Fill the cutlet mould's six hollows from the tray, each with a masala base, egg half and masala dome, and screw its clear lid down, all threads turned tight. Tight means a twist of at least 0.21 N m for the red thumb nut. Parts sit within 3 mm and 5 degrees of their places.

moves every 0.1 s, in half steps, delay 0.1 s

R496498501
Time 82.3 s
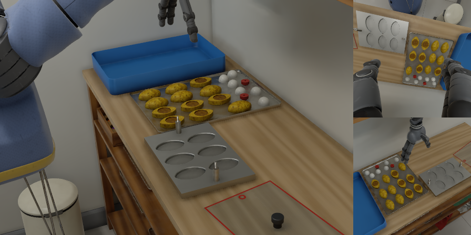C528 R493656683500600500453500588152t500408677i515590678m485590678e514541580

B500504500
B502514501
B503527501
B504540502
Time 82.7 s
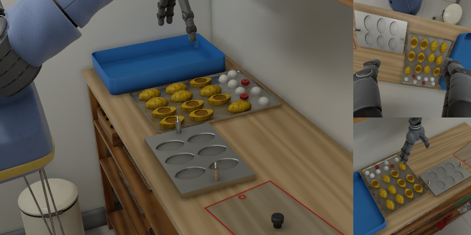C528 R491656689499600500453500588152t500408677i515590678m485590678e511541586

B506550503
B507557503
B507561503
B506560503
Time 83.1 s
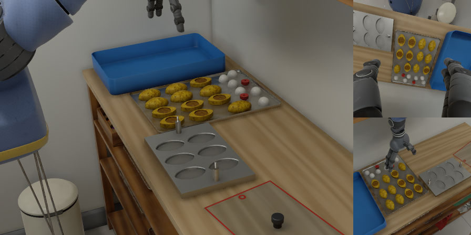C528 R480656714499600499452500588152t500408677i515590678m485590678e502541610

B506556503
B505548503
B504539502
B503527502
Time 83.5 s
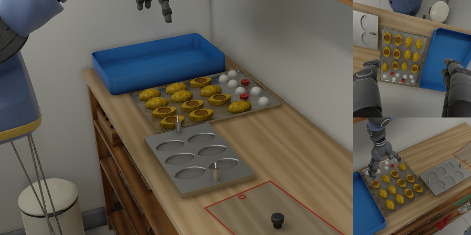C528 R471656734500600499452500588152t500408677i515590678m485590678e494541630

B502513501
hold
hold
hold
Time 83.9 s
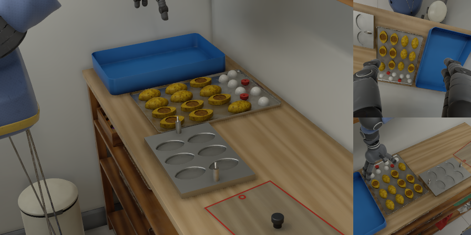C528 R470656737499600500452500588152t500408677i515590678m485590678e493541633

hold
hold
hold
hold
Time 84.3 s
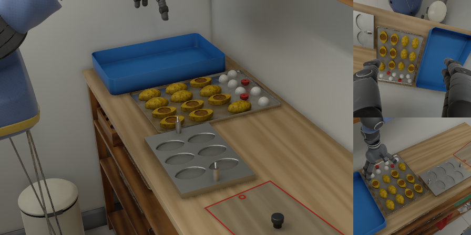C528 R470656737499600499451500587152t500408677i515590678m485590678e493541634

hold
R497500499
R496506501e501512504
R494516502e500522504
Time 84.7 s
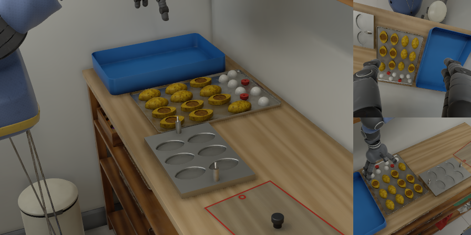C528 R470657737499600500452500587152t500408677i515590678m485590678e493542634

R496528501e501534502
R498536501e503544501
R498544501e503550503
R496550501e504552505
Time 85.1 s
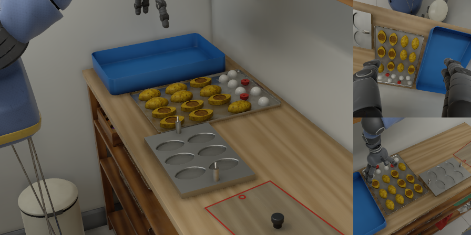C528 R470665737499600500452500587152t500408677i515590678m485590678e493550634

R496546501e503548503
R496540501e503546501
R496538500e501546502
R496542500e503548501
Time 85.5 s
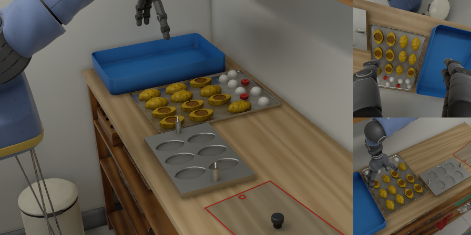C528 R470674737499600500452500587152t500408677i515590678m485590678e493557634

R498540501e501546502
R498538501e501544502
R496540501e501546502
R496540501e503548501
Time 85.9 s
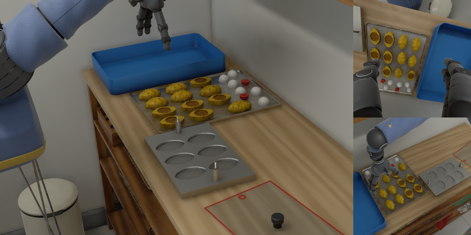C528 R470683737499600500452500587152t500408677i515590678m485590678e493567634

R498538501e503546501
R498538501e503544501
R496538500e501544502
R496540500e501546502
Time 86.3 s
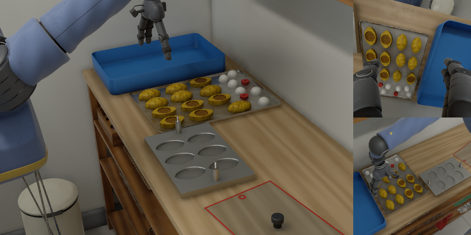C528 R470694737499600500452500587152t500408677i515590678m485590678e493578634

R498540501e501546502
R498540501e501546502
R498538501e501546502
R496532501e500542500
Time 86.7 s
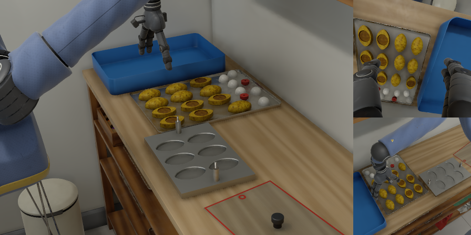C528 R470703737499600499452500587152t500408677i515590678m485590678e493587634

R496520501e498530501
R498508501e500516500
hold
hold
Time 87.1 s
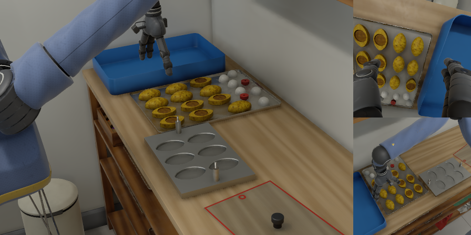C528 R470706737499600500452500587152t500408677i515590678m485590678e493591634

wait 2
Rt500501500i500499500m500499500
R502502495500496500500t500509500i500491500m500491500
R510506487499494498500t500512500i500488500m500488500
R517510483499492498500t500511500i500489500m500489500
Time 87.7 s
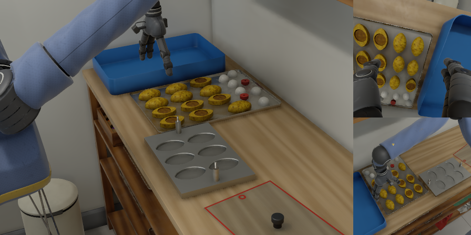C528 R471706736499600500450500587149t500413677i515585679m485585679e494591633

R520512479500490500500t500509499i500490499m500490499
R520512479500488500500t500507500i500489500m500489500
R522512479500488500500t500506500i500489500m500489500
R522512479500488500500t500506500i500489500m500489500
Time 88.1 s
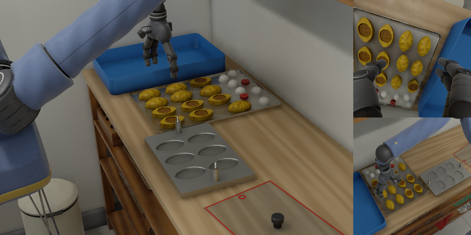C528 R476709732500600500443500582123t500425677i515571678m485571678e496592628

R522512479500488500500t500507500i500489500m500489500
R522512479499490498500t500507500i500489500m500489500
R520512479499490498500t500508500i500489500m500489500e508502482
R520512479500488500500t500508500i500488500m500488500e509502479
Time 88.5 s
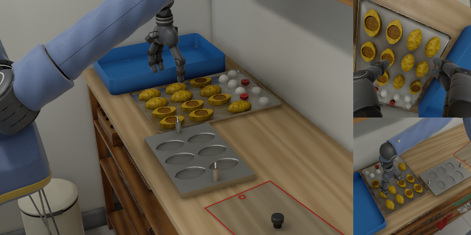C528 R481712727500600499436500577103t500433677i515558678m485558678e499593623

R522512479500488500500t500509500i500488500m500488500
R522512479500490500500t500509500i500489500m500489500
R522512479500490500500t500509500i500495500m500495500
R522512479499488498500t500509500i500496500m500496500
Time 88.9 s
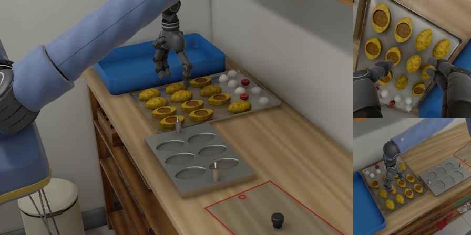C528 R486715722499600500430500571079t500443677i515545678m485545678e501594619

R522512479499488498500t500510500
R520512479500488500500t500501500i500497500m500497500
R520512479500490500500t500509499i500491499m500491499
R522514479500490500500t500501500i500499500m500499500
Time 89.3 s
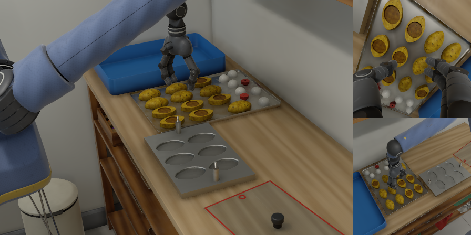C528 R492719717500600500424500565068t500451677i515542678m485542678e503595614

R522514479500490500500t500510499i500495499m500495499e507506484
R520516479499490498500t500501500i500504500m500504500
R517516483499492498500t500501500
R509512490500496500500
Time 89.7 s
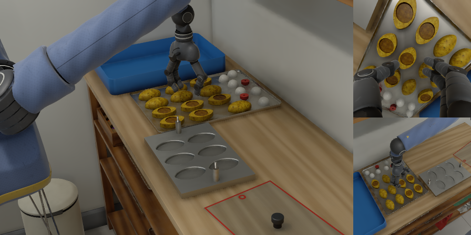C528 R497722713500600500419500559059t500458676i515539678m485539678e504596611

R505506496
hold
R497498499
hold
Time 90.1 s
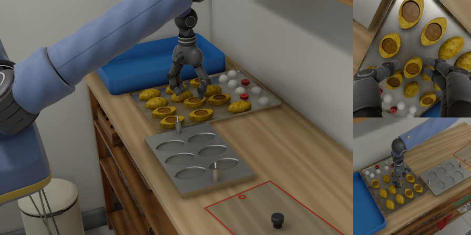C528 R498724711500600500418500558063t500457677i515542678m485542678e505597610

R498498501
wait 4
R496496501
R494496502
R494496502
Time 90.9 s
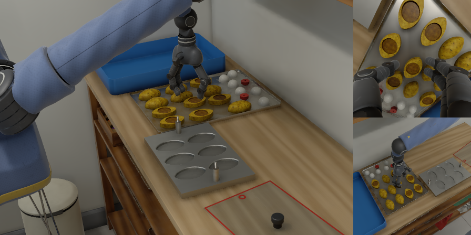C528 R498724711500600500418500558063t500457677i515542678m485542678e505597610

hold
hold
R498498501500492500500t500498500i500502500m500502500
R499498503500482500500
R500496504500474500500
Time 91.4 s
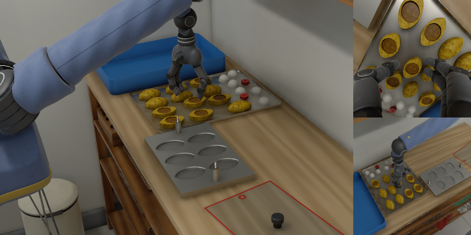C528 R498724712500600500416500554064t500456677i515542678m485542678e505597610

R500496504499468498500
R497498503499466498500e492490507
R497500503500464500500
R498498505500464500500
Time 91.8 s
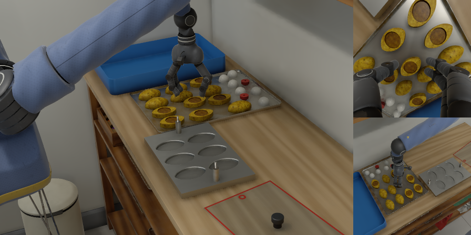C528 R498724712500600500405500532066t500455677i515543678m485543678e503595612

R500496506500466500500
R500498504500466500500e493490509
R500498504500466500500
R498496505502466499500
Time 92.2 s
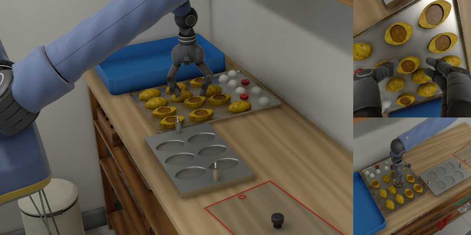C528 R499724713500600500400500506066t500455677i515543678m485543678e501592613

R500498504499464498500
R500498504499464498500
R498498507500466500500
R500498504500466500500
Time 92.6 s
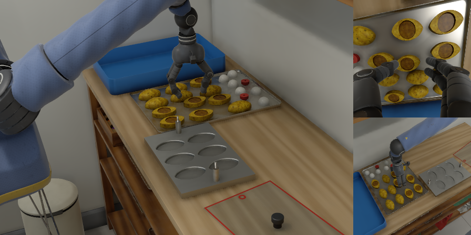C528 R499724714500600500402500479066t500455677i515543678m485543678e500590615

R500496504500466500500e491490510
R500496504500464500500
R500498504500464500500
R500498504500466500500
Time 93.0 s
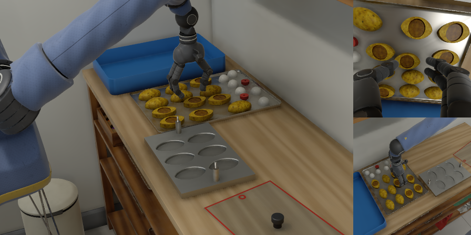C528 R499724715500600500411500453066t500455677i515543678m485543678e498588617

R500498504500466500500
R498498505500466500500
R498498505499466498500e489490511
R498496505501464497500
